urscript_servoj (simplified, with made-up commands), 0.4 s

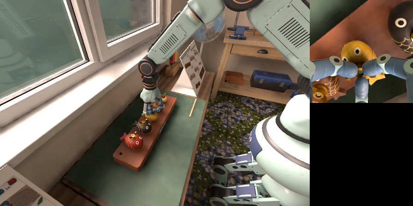R joints -4 39 91 -1 41 -19, 523 36 110, -1 0 -100, 92 39 0, 11, tips 0 -14 130, 12 3 130, -12 7 130. Torso joints 254. Base. Camera 297 513 592, 31 -71 -63, -92 -39 -1
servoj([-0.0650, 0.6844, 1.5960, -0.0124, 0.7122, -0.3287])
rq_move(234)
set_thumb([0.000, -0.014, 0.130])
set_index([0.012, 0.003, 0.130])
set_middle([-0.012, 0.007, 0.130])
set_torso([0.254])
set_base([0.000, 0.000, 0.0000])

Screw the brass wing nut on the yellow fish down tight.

servoj([-0.0642, 0.6977, 1.5716, -0.0072, 0.7231, 0.5386])
rq_move(255)
set_thumb([0.000, -0.002, 0.121])
set_index([-0.009, -0.003, 0.112])
set_middle([0.008, -0.005, 0.112])
set_base([0.000, 0.000, 0.0002])
